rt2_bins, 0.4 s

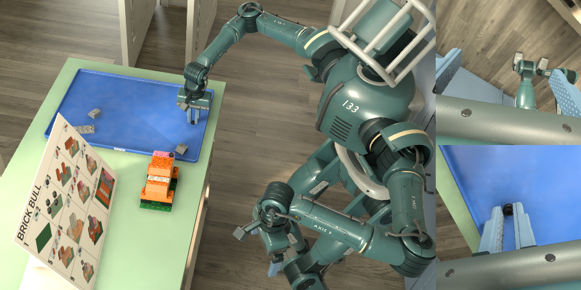R 435 -329 28, -1 -1 -100, 90 -43 0, 13. L 441 329 220, 0 0 -100, 0 -100 0, 110. Base. Camera 825 927 1335, -25 -63 -74, -96 29 8

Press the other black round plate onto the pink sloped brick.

0 128 129 124 128 128 128 224 128 128 128 128 128 128 0 128 128 128
